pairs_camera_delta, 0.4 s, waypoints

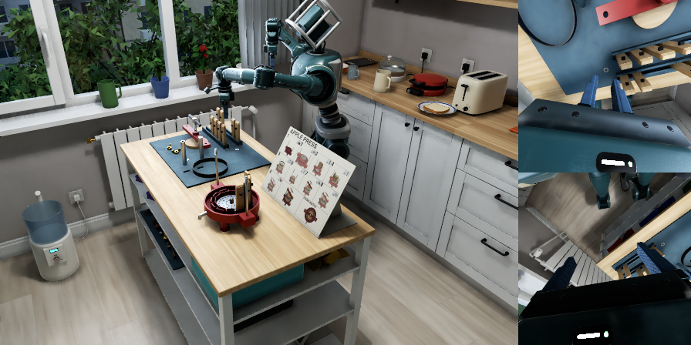R 70 -572 2320, 1 87 49, 1 49 -87, 110. L -162 -283 2118, 2 87 48, -4 -48 87, 25. Base. Camera 1000, -1 -87 -49

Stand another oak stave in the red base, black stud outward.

R: position x=+0 y=+0 z=+0 | L: position x=-30 y=-54 z=+114 rotation rx=+1.7 ry=+22.7 rz=+18.4
